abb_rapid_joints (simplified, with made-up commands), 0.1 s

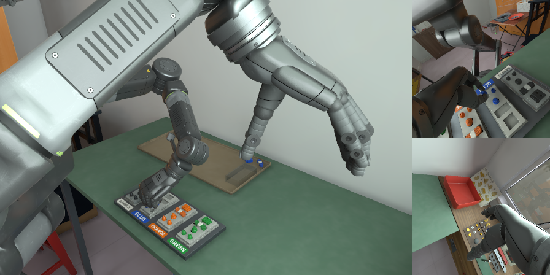R joints 119 32 -78 75 -101 93 -138, 581 -180 472, 0 0 -100, 100 0 0, 96, tips 15 -12 123, 21 106 124, 4 106 125, -13 107 122, -28 104 102. L joints 91 55 -117 116 118 -75 -87, 234 228 55, -22 20 -95, 78 62 -5, 0, tips 15 -36 124, 16 -58 125, 7 -46 63, -10 -43 56, -22 -42 51. Torso joints 253. Base. Camera 529 -522 661, -14 88 -45, 99 14 -3
T_ROB_R: MoveAbsJ [119.4,32.2,-78.0,75.3,-101.2,92.9,-138.5], v10, fine, tool0;
T_ROB_R: g_MoveTo 96.0;
T_ROB_R: Set_thumb [14.9,-12.0,123.1];
T_ROB_R: Set_index [21.1,105.6,124.2];
T_ROB_R: Set_middle [3.9,106.3,125.3];
T_ROB_R: Set_ring [-12.5,106.7,121.6];
T_ROB_R: Set_little [-28.1,104.4,102.2];
T_ROB_L: MoveAbsJ [91.1,54.6,-117.5,115.7,118.4,-75.2,-87.0], v10, fine, tool0;
T_ROB_L: g_MoveTo 0.4;
T_ROB_L: Set_thumb [15.3,-36.4,124.4];
T_ROB_L: Set_index [16.0,-58.0,125.4];
T_ROB_L: Set_middle [6.9,-45.6,62.6];
T_ROB_L: Set_ring [-9.9,-42.5,55.8];
T_ROB_L: Set_little [-21.7,-41.7,50.6];
Set_torso [252.9];
Set_base [0.0,0.0,0.0];

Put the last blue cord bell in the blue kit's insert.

T_ROB_L: MoveAbsJ [90.1,54.3,-117.6,115.1,117.8,-74.6,-87.5], v60, fine, tool0;
T_ROB_L: g_MoveTo 0.3;
T_ROB_L: Set_thumb [16.2,-47.7,120.5];
T_ROB_L: Set_index [17.8,-47.0,121.3];
T_ROB_L: Set_middle [6.9,-45.6,62.5];
T_ROB_L: Set_ring [-10.4,-42.0,56.4];
T_ROB_L: Set_little [-21.3,-41.7,50.4];
Set_base [-0.2,0.0,0.0];
